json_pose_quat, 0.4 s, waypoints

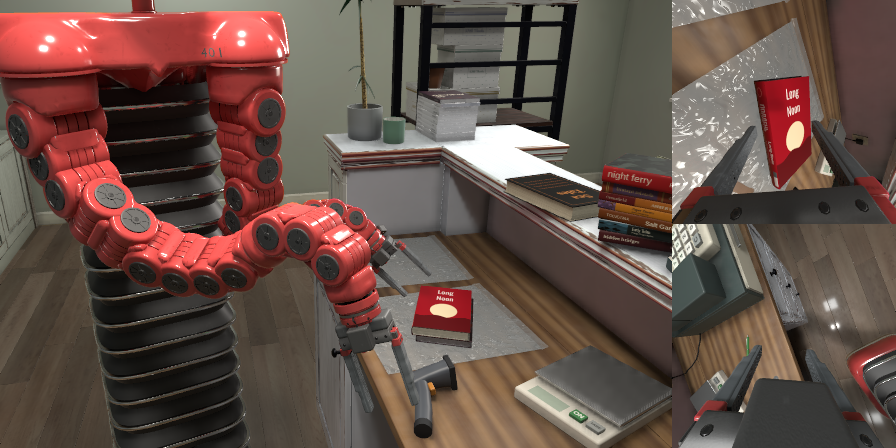R 591 217 210, 34 18 -92, -62 -70 -37, 64. L 79 615 90, 48 57 -67, 43 50 75, 80. Camera 1202 -182 778, -83 42 -36, 45 89 0
{"right": {"position": [0.591, 0.217, 0.210], "rotation": [0.151, -0.912, 0.359, -0.129], "gripper": 0.064}, "left": {"position": [0.079, 0.615, 0.090], "rotation": [0.139, 0.316, 0.856, 0.385], "gripper": 0.080}}

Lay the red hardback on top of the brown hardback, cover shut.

{"left": {"position": [0.063, 0.595, 0.144], "rotation": [0.142, 0.318, 0.856, 0.383]}}
